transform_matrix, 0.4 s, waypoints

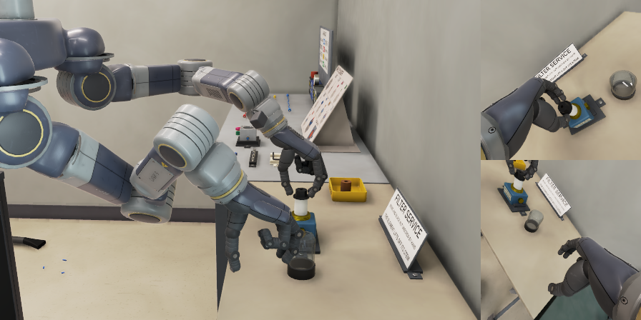R 442 -199 123, 1 1 -100, 93 38 1, 66, tips 15 6 124, 24 87 125, 6 88 125, -10 40 66, -22 39 60. L 545 112 121, 0 0 -100, -99 11 0, 30, tips 15 -24 124, 24 -70 125, 6 -69 125, -10 -40 65, -21 -40 58. Base. Camera 401 -905 491, 2 96 -28, 100 -2 -1
right matrix: -0.377 0.926 0.007 0.442 0.926 0.377 0.005 -0.199 0.002 0.008 -1.000 0.123; gripper: 0.066; thumb: 0.015 0.006 0.124; index: 0.024 0.087 0.125; middle: 0.006 0.088 0.125; ring: -0.010 0.040 0.066; little: -0.022 0.039 0.060
left matrix: -0.114 -0.994 -0.004 0.545 -0.994 0.114 0.002 0.112 -0.002 0.004 -1.000 0.121; gripper: 0.030; thumb: 0.015 -0.024 0.124; index: 0.024 -0.070 0.125; middle: 0.006 -0.069 0.125; ring: -0.010 -0.040 0.065; little: -0.021 -0.040 0.058
base: 0.000 0.000 0.000

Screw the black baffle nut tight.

right matrix: -0.377 0.926 0.006 0.442 0.926 0.377 0.005 -0.200 0.003 0.008 -1.000 0.123; little: -0.021 0.039 0.059
left matrix: 0.677 -0.736 -0.002 0.546 -0.736 -0.677 -0.002 0.112 0.000 0.002 -1.000 0.121; gripper: 0.029; thumb: 0.015 -0.025 0.124; middle: 0.006 -0.070 0.125; ring: -0.010 -0.041 0.066; little: -0.021 -0.039 0.060
base: -0.001 0.000 0.000
